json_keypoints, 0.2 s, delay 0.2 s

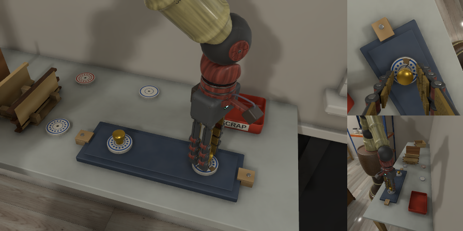R 657 -178 64, -1 0 -100, -99 -15 1, 42. Camera 296 -459 585, 50 54 -68, 76 -65 3
{"arm": {"points": [657.4, -178.3, 184.3, 687.4, -173.6, 64.1, 625.8, -182.7, 64.5]}}

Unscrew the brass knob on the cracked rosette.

{"arm": {"points": [657.2, -178.1, 184.5, 678.9, -200.3, 64.5, 634.9, -156.2, 64.5]}}
